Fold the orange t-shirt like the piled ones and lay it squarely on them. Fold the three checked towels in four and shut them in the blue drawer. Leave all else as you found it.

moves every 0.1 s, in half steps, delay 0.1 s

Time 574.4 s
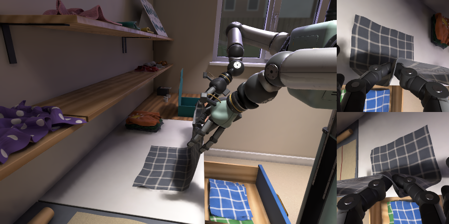C518 R539565472431567473517552584000t500491645i523577645m500505648r477578645e596481560 L526564402446567551515448584000t500508644i523422646m500494648r477422645e594504297

Rm500453459
hold
hold
hold
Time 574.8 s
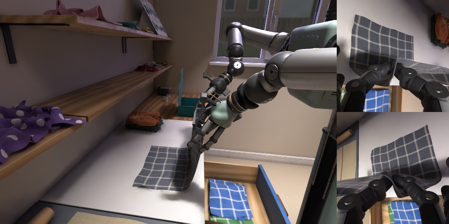C518 R539565472431567473517552584000t500491645i523577645m500504648r477578645e596481560 L526564402446567551515448584000t500508644i523422646m500494648r477422645e594504297

hold
hold
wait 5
R498506502502500500500 L498506498498500500500
R495514503504498499500 L494516499496502501500
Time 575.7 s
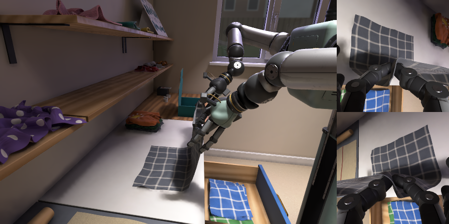C518 R539565472431567473517552584000t500491645i523577645m500504648r477578645e596481560 L526564402446567551515448584000t500508644i523422646m500494648r477422645e594504297

R489522505503498497500 L490524500494502499500
R487528505503498497500t500533478 L486528503494502499500
R483534506505496497500 L482532504494504499500
R479534507505496497500e489518496 L479536505494504499500
